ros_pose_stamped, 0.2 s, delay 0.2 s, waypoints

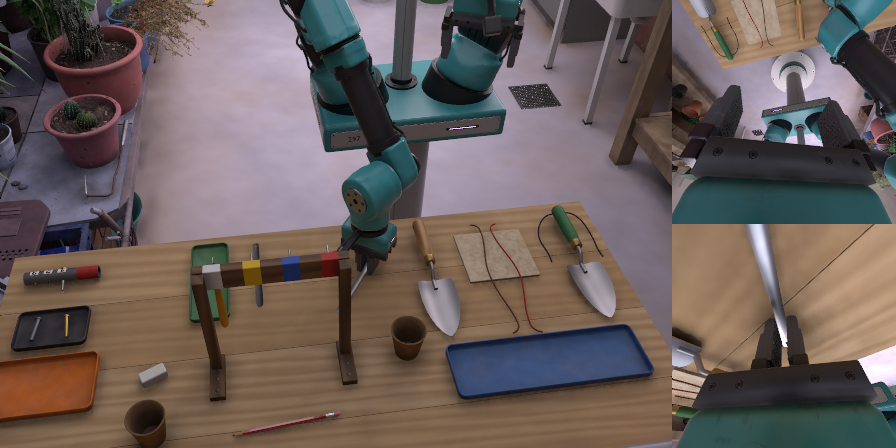R 625 -221 832, 0 0 -100, -59 -81 0, 11. L 579 -39 1252, 0 0 -100, -43 -90 0, 94. Camera 1489 -413 1784, -71 11 -69, 16 99 -1
right_pose: {position: {x: 0.6252, y: -0.2208, z: 0.8320}, orientation: {x: -0.951, y: 0.309, z: 0.000, w: 0.000}}
right_gripper: {position: 0.0110}
left_pose: {position: {x: 0.5787, y: -0.0395, z: 1.2525}, orientation: {x: 0.975, y: -0.221, z: 0.000, w: 0.000}}
left_gripper: {position: 0.0940}

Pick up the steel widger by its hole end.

right_pose: {position: {x: 0.6252, y: -0.2208, z: 0.8405}, orientation: {x: -0.951, y: 0.308, z: 0.002, w: 0.001}}
right_gripper: {position: 0.0005}
left_pose: {position: {x: 0.5788, y: -0.0395, z: 1.2524}, orientation: {x: 0.975, y: -0.221, z: 0.000, w: 0.000}}
